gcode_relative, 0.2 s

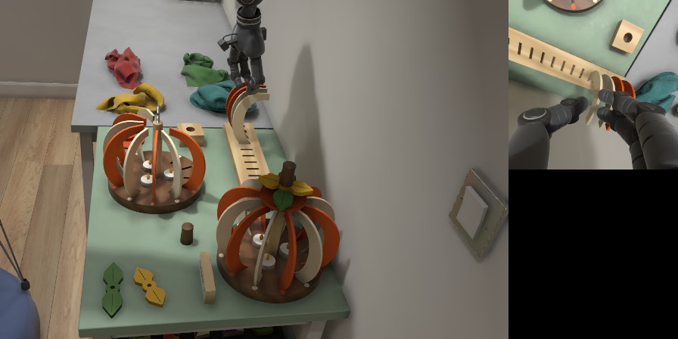R 879 71 224, 13 14 -98, -35 93 9, 13, tips 0 -19 177, 15 17 178, -15 17 178. Base. Camera 580 -1170 830, 23 79 -57, 97 -19 13

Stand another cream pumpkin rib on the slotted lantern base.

G91 G1 X19.1 Y18.5 Z-3.1 A0.0 B0.3 C-12.3 S12.8
